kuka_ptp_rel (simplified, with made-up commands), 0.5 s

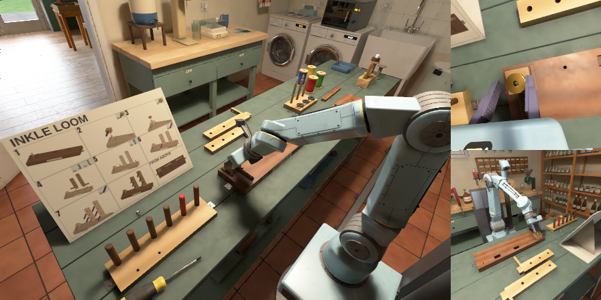R joints 2 1 23 121 -38 30 -143, 496 114 81, 60 -1 -80, -1 -100 0, 42. Torso joints 276. Camera 140 576 601, 51 -57 -65, -72 -70 5

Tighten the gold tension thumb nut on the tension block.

PTP_REL {A1 0.51, A2 8.69, A3 -0.73, A4 -17.44, A5 10.51, A6 39.01, A7 -11.23}
